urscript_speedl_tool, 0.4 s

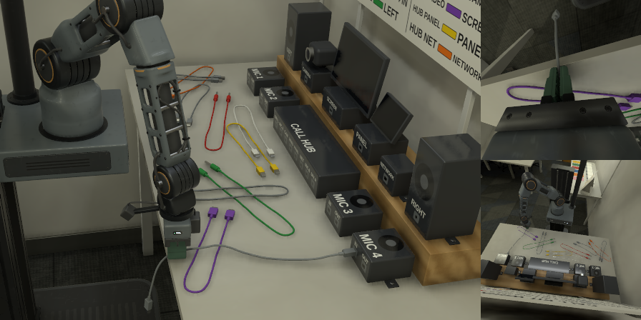R -98 875 1072, 0 100 0, -13 0 99, 4. Base. Camera 889, 2 51 86, 100 -4 0

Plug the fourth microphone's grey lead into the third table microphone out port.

speedl(in_tool([-0.047, -0.011, -0.148, 0.01, 0.00, 0.22]), a=5)
rq_move(255)
set_base([0.000, 0.000, 0.000])
